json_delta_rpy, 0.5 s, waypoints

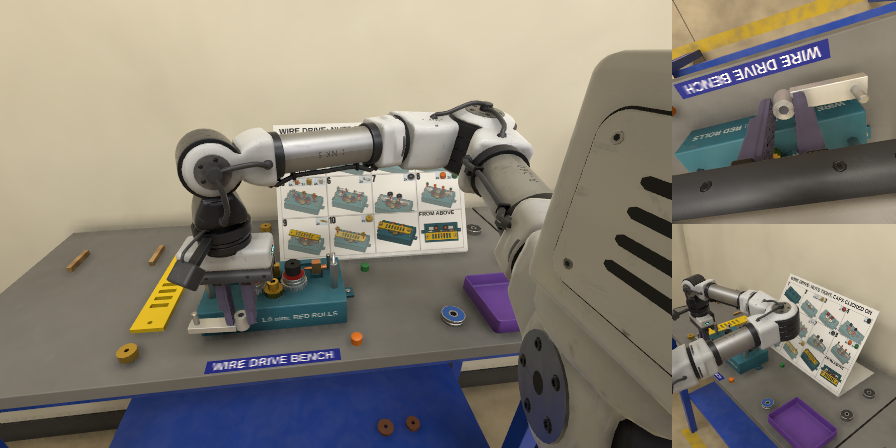R 508 284 79, 0 -1 -100, 5 100 0, 18. Base. Camera 143 184 412, 88 -9 -47, -11 -99 -1

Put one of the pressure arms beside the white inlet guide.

{"arm": {"position": {"x": 7.0, "y": 3.2, "z": 69.6}, "rotation": {"roll": 0.1, "pitch": -0.1, "yaw": -9.4}, "grip": 0.00}, "base": {"forward": 0.0, "left": -0.1, "turn_left": 0.0}}
